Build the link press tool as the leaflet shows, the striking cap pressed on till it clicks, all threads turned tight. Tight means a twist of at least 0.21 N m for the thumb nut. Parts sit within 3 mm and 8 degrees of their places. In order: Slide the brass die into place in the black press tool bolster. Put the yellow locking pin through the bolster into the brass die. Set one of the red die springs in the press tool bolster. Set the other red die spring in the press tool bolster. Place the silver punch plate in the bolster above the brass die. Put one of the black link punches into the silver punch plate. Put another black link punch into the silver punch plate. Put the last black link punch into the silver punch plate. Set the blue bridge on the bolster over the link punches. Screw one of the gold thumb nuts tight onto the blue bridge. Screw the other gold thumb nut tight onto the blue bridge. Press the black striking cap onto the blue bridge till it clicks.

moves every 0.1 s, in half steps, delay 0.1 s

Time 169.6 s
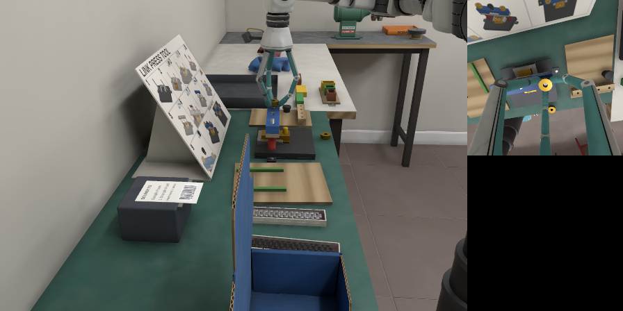C525 R526592531497600499586503551023t500483699i517508698m485509698e610529566

R504498498498634499500
R504498498497634498500
R504498498496634499500t500519494i474489490m523486491
R506498499496634499500
R506498499496634499500
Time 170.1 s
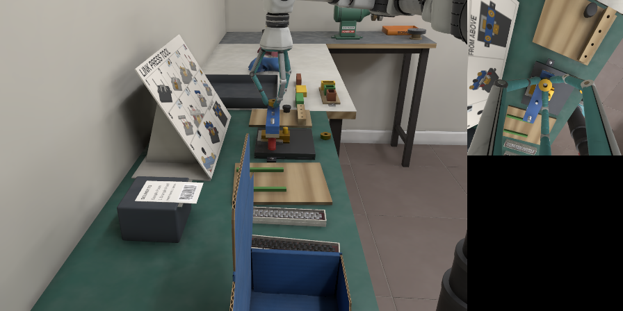C525 R526592531497600500590503457023t500482699i516509698m484509699e610528566

R505500496496634499500
R505500496496634499500i477488491m526487490e503496500
R504500495496634499500
R504498495496634499500
R502500497496634499500
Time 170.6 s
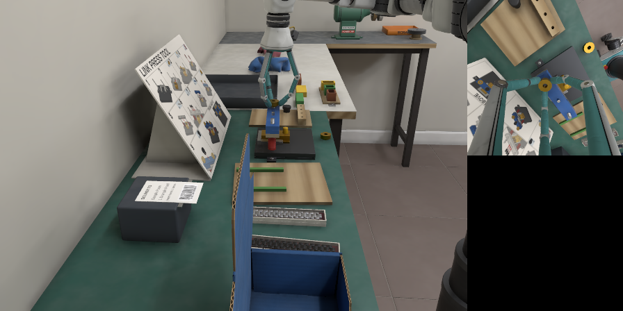C525 R526592531497600500515500401023t500483699i515510698m483509699e610528566

R502500497496634499500
R502498497496634499500i478487490
R502498497496634499500
R502498497496628499500
R502498497498592499500
